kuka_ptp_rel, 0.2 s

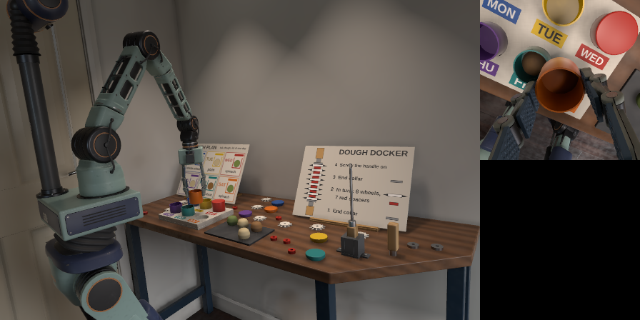R joints -9 30 10 118 -8 32 -26, 436 128 127, 1 1 -100, 77 -64 0, 54. Torso joints 391. Base. Camera -298 -1020 472, 65 74 -17, 74 -66 -8

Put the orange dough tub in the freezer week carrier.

PTP_REL {A1 3.35, A2 -0.58, A3 -0.26, A4 2.63, A5 -0.14, A6 -2.07, A7 -3.24}
GRIP(48.4)
